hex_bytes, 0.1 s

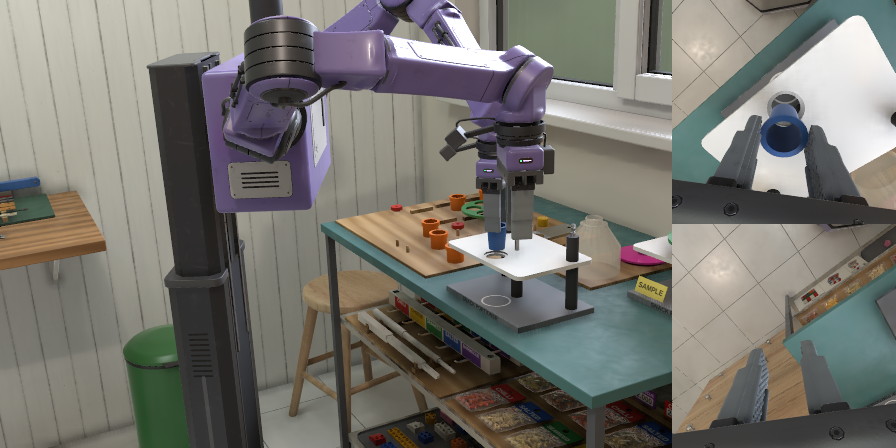R 239 368 1113, 0 100 0, 3 0 100, 32. L 266 460 1432, 0 100 0, 43 0 90, 41. Base. Camera 634, -2 30 95, 100 7 0

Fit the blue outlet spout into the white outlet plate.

800800800800800800A9580A80D841800800800AB2800800800
